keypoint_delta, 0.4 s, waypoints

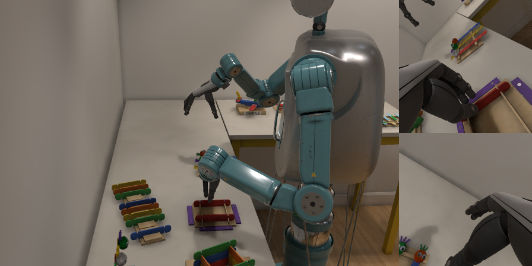R 18 556 1464, 0 100 0, -96 0 28, 96, tips 15 -12 123, 21 106 124, 4 106 125. L 46 698 1109, -2 100 9, 14 9 -99, 9, tips 15 -35 124, 24 -59 126, 6 -59 126. Base. Camera 1508, 1 40 92, 100 -2 0

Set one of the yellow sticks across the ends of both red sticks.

R499500500 L349484450505501497491500503t500500500i500500500m500500500
